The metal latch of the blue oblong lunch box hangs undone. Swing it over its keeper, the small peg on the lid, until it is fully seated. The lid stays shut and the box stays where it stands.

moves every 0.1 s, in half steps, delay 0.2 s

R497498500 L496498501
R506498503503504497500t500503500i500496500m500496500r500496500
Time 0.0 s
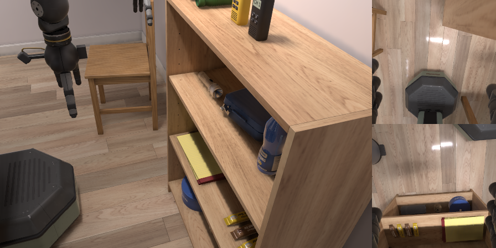C538 R428614431499600500469499595126t500425645i523574647m500574647r477574647e387508379 L466605558500600499532499405126t500576645i523426647m500426647r477426647e380577563

R516500507507508496500t500507500i500493500m500493500r500493500
R528502509513514493500t500510500i500490500m500490500r500490500
R541504510518522490500t500511500i500490500m500490500r500490500 L499498501
R557502511525530486500t500509499i500490499m500490499r500490499
R566500513528534483500t500507499i500491499m500491499r500491499
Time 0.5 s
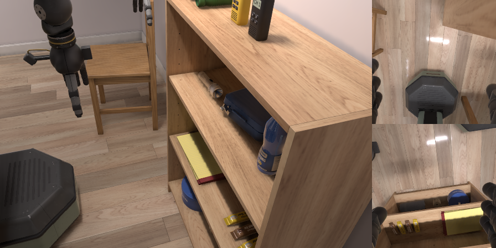C538 R435615433505599509479492597111t500434646i523563647m500563647r477563647e385514376 L466605559500600499532499405126t500576645i523426647m500426647r477426647e380577563

R572500513533538482500t500506500i500496500m500496500r500496500
R575498513533540482500t500500501
R574496512533540482500t500503502i500495501m500495501r500495501e475590489
R576496512533540482500t500498500i500498500m500498500r500498500
R576500512533540482500t500502499i500499500m500499500r500499500e486560500
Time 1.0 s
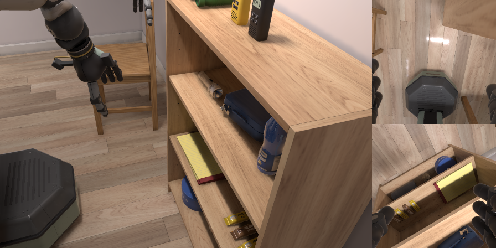C538 R455615437527591532509464593097t500440646i523555647m500555647r477555647e377536371 L466605558500600499532499405126t500576645i523426647m500426647r477426647e380577563

R581502516533540482500t500503499i500499500m500499500r500499500e493568507
R583508524534540483500t500512500i500495500m500495500r500495500e496588516
R586512530534538483500t500501500i500501500m500501500r500501500
R588518537531538483500t500500499
R586524541527536485500
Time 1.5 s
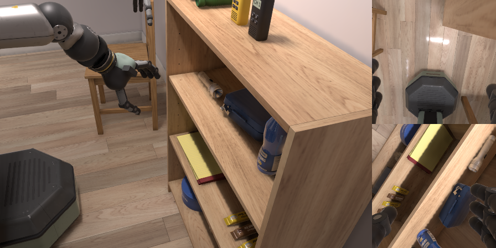C538 R479617442553573543533436569086t500447646i523551647m500551647r477551647e375556374 L466605558500600499532499405126t500576645i523426647m500426647r477426647e380577563

R583528547525530486500
R582532551524528487500
R578534553521526487500 L497498500
R578536555520526489500
R575536555518524490500
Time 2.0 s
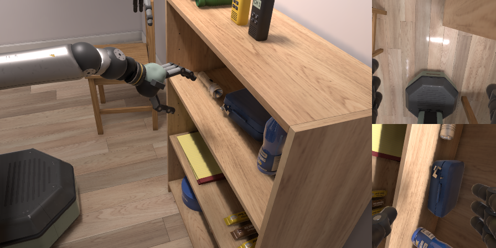C538 R501624453571557541541419543092t500444645i523554647m500554647r477554647e380578387 L466605559500600499532499405126t500576645i523426647m500426647r477426647e380577563

R573538557516522490500
R568536554513518490500
R559530548511514492500
R549526541510512493500 L496498501
R539522534506510494500
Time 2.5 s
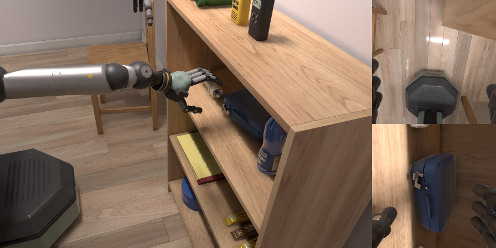C538 R521634467582546534540411522092t500444645i523554647m500554647r477554647e389594411 L466605558500600499532499405126t500576645i523426647m500426647r477426647e380577563

R530516524504508496500
R523510520504506496500
R513506513503504497500
hold
hold
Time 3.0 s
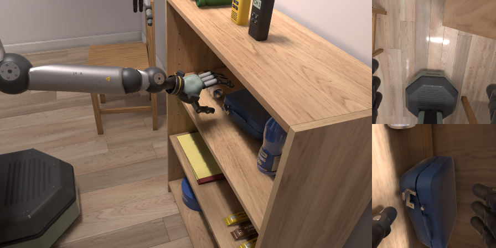C538 R531640474586540530538409513092t500444645i523554647m500554647r477554647e397596428 L466605559500600499532499405126t500576645i523426647m500426647r477426647e380577563

hold
hold
hold
R494494503
hold
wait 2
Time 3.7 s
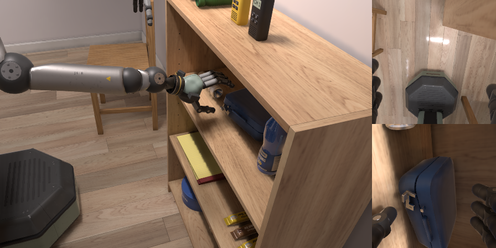C538 R531639474586540530538409513092t500444645i523554647m500554647r477554647e397596427 L466605558500600499532499405126t500576645i523426647m500426647r477426647e380577563

R501502504
R504510510
R510516516
R516518518
R520510520
R518506516
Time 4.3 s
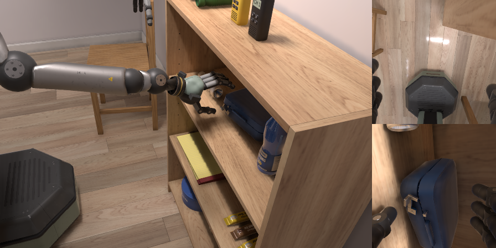C538 R533642476586540530538408513092t500444645i523554647m500554647r477554647e400595433 L466605558500600499532499405126t500576645i523426647m500426647r477426647e380577563

R514500511
R508496506
R504490504
R501486501
R499482501
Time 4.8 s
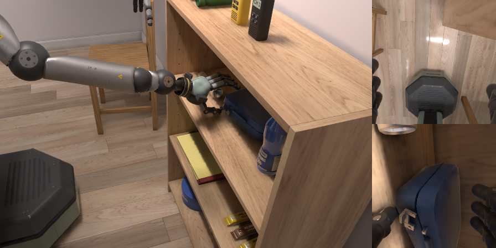C538 R538644479586540530538408513092t500444645i523554647m500554647r477554647e404592438 L466605558500600499532499405126t500576645i523426647m500426647r477426647e380577563

R496480501
R496478501
R497478500
R500478497t500501501
R500480494
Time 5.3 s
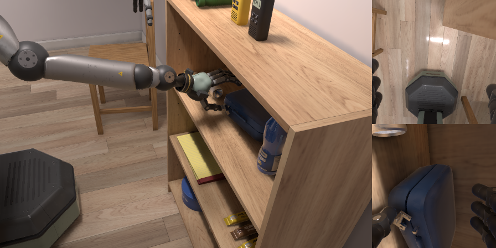C538 R538640480586540530538409513093t500444645i523554647m500554647r477554647e404593436 L466605558500600499532499405126t500576645i523426647m500426647r477426647e380577563

R500480494
R500480494
R503482492
R504482490t500501500
R503486492
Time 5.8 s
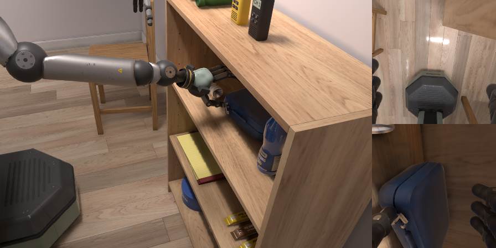C538 R539636478586540530538409513092t500444645i523554647m500554647r477554647e404592434 L466605558500600499532499405126t500576645i523426647m500426647r477426647e380577563

R501492493
R500494494
hold
hold
R497498500
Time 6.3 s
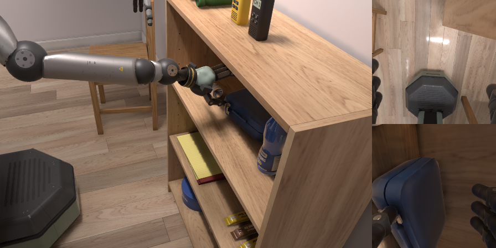C538 R540634476586540530538409513092t500444645i523554647m500554647r477554647e405591433 L466605558500600499532499405126t500576645i523426647m500426647r477426647e380577563

hold
Rt500501500
R496496501t500498499i500502500m500502500r500502500
R486496500t500494499i500506500m500506500r500506500
R476494496t500489499i500509500m500509500r500509500
R463490491t500490500i500511499m500511499r500511499
R455486486t500488501i500510500m500510500r500510500
R445484479t500491501i500512499m500512499r500512499e461514449
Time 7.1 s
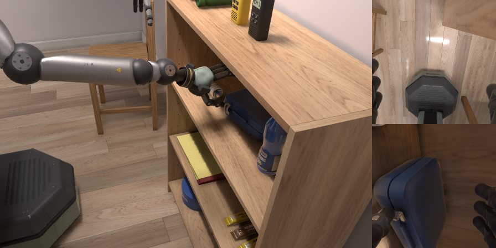C538 R537633475586540530538409513105t500438645i523561647m500561647r477561647e400593429 L466605558500600499532499405126t500576645i523426647m500426647r477426647e380577563

R438480472t500491500i500508500m500508500r500508500
R434478467
R436480467
R448484473
R462488482
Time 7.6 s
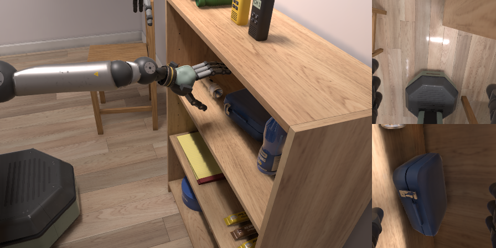C538 R521629468586541530538409513126t500425645i523574646m500574646r477574646e387597413 L466605558500600499532499405126t500576645i523426647m500426647r477426647e380577563

R480492491
R493496499
hold
hold
hold
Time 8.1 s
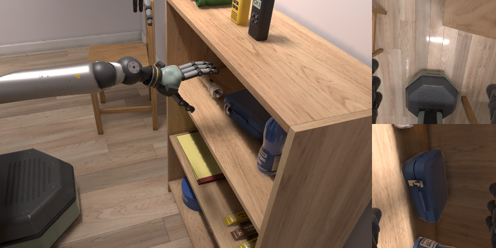C538 R515627464586540530538409513126t500424645i523574647m500574647r477574647e383597409 L466605558500600499532499405126t500576645i523426647m500426647r477426647e380577563

hold
hold
hold
hold
hold
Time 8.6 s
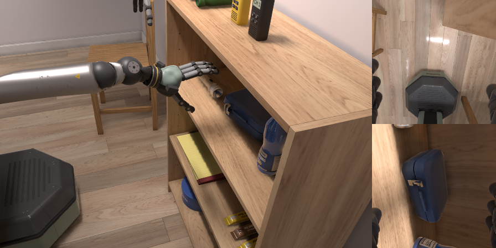C538 R515627464586540530538409513126t500424645i523574647m500574647r477574647e383597409 L466605558500600499532499405126t500576645i523426647m500426647r477426647e380577563

hold
hold
hold
hold
hold
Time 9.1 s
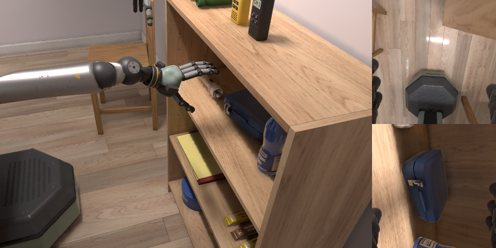C538 R515627464586540530538409513126t500424645i523574647m500574647r477574647e383597409 L466605558500600499532499405126t500576645i523426647m500426647r477426647e380577563

done
